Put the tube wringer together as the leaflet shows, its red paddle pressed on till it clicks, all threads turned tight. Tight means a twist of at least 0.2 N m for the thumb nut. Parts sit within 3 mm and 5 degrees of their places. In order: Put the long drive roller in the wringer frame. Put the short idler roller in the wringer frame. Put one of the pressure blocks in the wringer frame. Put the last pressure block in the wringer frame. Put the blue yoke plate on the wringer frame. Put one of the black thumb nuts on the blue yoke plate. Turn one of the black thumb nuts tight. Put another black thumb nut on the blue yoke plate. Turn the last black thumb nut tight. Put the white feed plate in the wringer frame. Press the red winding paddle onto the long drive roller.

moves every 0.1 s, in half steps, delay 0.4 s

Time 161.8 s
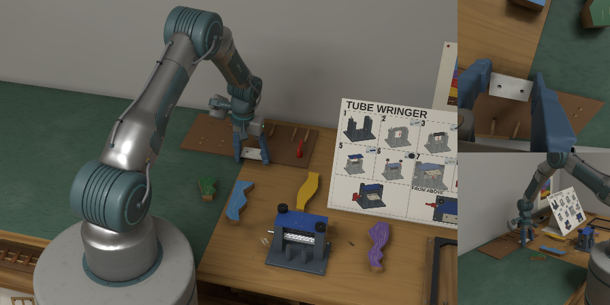C538 R501803634493600503405492529070e477667577

R515420394
R517434387
R518450380
R520468373
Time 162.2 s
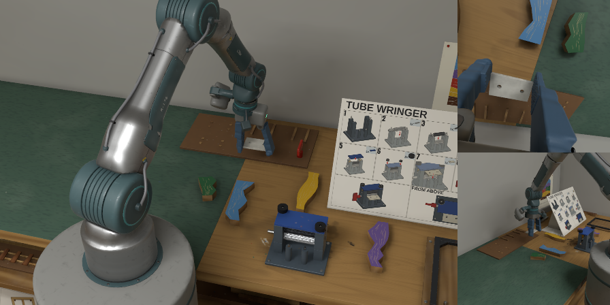C538 R504785620493600504405492529070e475651565

R520482368
R520492368
R520498368
R520500368
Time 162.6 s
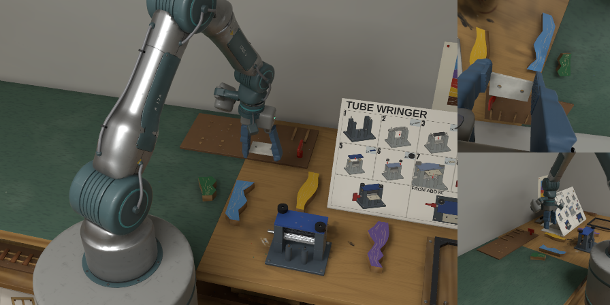C538 R507772596493600504405492529070e474635548

R520500368
R519500366497502499500
R520500368
R520510370
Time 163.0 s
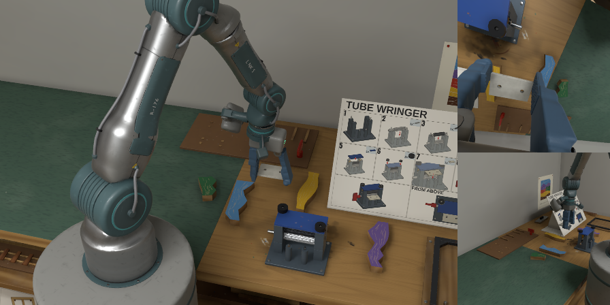C538 R511771569493600504405492529070e475628533

R519526374
R516552393
R512572416
R509578447
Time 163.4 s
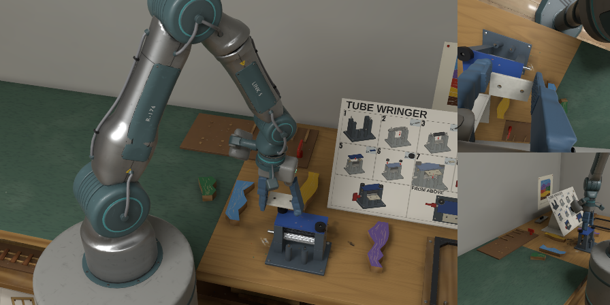C538 R516771542493600504405492530070e477624520

R507570474
R504550494499500498500
R501532502
R499514503
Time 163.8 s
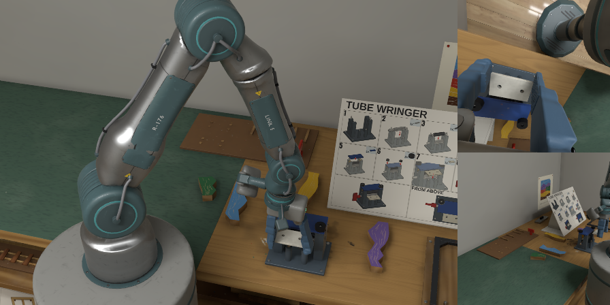C538 R519783522493600503405492530070e488628511

hold
R497498499
hold
hold
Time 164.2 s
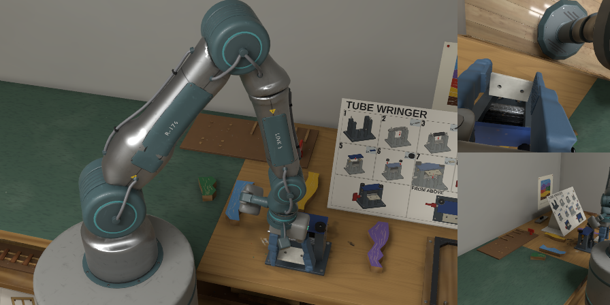C538 R520793520493600503405493530070e499636512

hold
R496498501
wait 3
R501498513
R506496528
